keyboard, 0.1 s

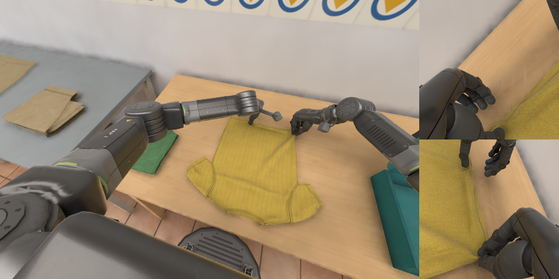R 349 539 432, 0 100 0, -58 0 81, 0, tips 14 39 125, 21 49 125, 5 50 126, -12 47 122, -28 49 109. L 185 533 507, 5 99 13, -50 13 -85, 36, tips 15 -21 124, 21 -72 125, 4 -72 125, -12 -72 122, -28 -74 109. Base. Head 18 51. Camera 565, -1 80 59, 100 2 0

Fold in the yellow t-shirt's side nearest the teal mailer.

L> a1 r8 i1 e1 x1
